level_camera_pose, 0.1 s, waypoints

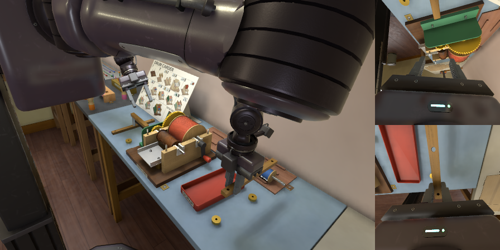R 135 429 438, -1 100 0, 62 1 -79, 17. L -173 383 857, 42 72 -55, 89 -21 41, 60. Base. Camera 1444, 2 49 87, 100 -4 0
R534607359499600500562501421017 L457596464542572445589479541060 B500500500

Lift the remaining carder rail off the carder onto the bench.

R538616355500600500562500422008 L462593461548562438582493557060
